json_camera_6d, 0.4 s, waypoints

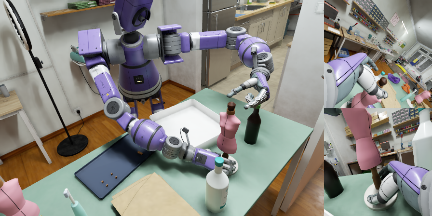R 253 209 799, 80 25 55, 51 19 -84, 61, tips 22 10 124, 21 86 125, 4 87 125, -10 87 121. L 256 -25 656, -84 53 -7, -37 -48 80, 46, tips 15 -4 125, 15 -85 125, 6 -44 75, -10 -40 66. Base. Camera 661, -9 -83 -55
{"right": {"position": [0.253, 0.209, 0.799], "rotation": [0.309, -0.951, -0.021, 0.515, 0.185, -0.837], "gripper": 0.061, "thumb": [0.022, 0.010, 0.124], "index": [0.021, 0.086, 0.125], "middle": [0.004, 0.087, 0.125], "ring": [-0.010, 0.087, 0.121]}, "left": {"position": [0.256, -0.025, 0.656], "rotation": [-0.390, -0.697, -0.602, -0.366, -0.482, 0.796], "gripper": 0.046, "thumb": [0.015, -0.004, 0.125], "index": [0.015, -0.085, 0.125], "middle": [0.006, -0.044, 0.075], "ring": [-0.010, -0.040, 0.066]}, "base": [0.000, 0.000, 0.000]}

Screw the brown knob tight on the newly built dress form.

{"right": {"position": [0.255, 0.215, 0.806], "rotation": [0.315, -0.949, -0.022, 0.518, 0.191, -0.834], "gripper": 0.063, "thumb": [0.015, 0.008, 0.124], "index": [0.021, 0.085, 0.125], "middle": [0.004, 0.086, 0.125], "ring": [-0.014, 0.088, 0.122]}, "left": {"position": [0.249, -0.018, 0.654], "rotation": [-0.389, -0.696, -0.603, -0.366, -0.484, 0.795], "gripper": 0.028, "thumb": [0.015, -0.017, 0.124], "index": [0.015, -0.073, 0.125], "middle": [0.006, -0.043, 0.075], "ring": [-0.010, -0.040, 0.066]}, "base": [0.000, 0.000, 0.000]}
